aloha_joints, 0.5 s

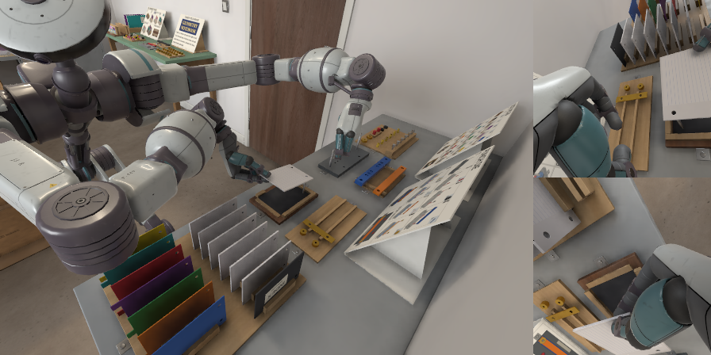R joints 124 -3 -91 119 -135 96 100, 568 297 102, 93 34 -17, -17 -1 -98, 0, tips 22 49 153, 25 66 155, 9 56 79. L joints 130 75 -81 87 120 -80 -54, 713 488 161, 0 0 -100, -38 93 0, 12, tips 24 -35 133, 26 -81 135, 8 -54 93. Torso joints 273. Base. Camera 948 -196 584, -47 63 -62, 77 64 6
[2.267, 1.303, -1.411, 1.526, 2.099, -1.404, -0.948, 0.10, 0.024, -0.035, 0.133, 0.026, -0.081, 0.135, 0.008, -0.054, 0.093, 2.172, -0.051, -1.589, 2.069, -2.361, 1.682, 1.753, 0.00, 0.022, 0.049, 0.153, 0.025, 0.066, 0.155, 0.009, 0.056, 0.079, 0.273, 0.000, 0.000, 0.000]

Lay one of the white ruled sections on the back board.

[2.267, 1.304, -1.411, 1.526, 2.099, -1.404, -0.948, 0.10, 0.024, -0.035, 0.133, 0.026, -0.081, 0.135, 0.008, -0.055, 0.092, 2.154, -0.039, -1.606, 2.082, -2.405, 1.657, 1.769, 0.00, 0.027, 0.069, 0.145, 0.028, 0.046, 0.147, 0.009, 0.055, 0.080, 0.273, 0.000, 0.000, 0.000]
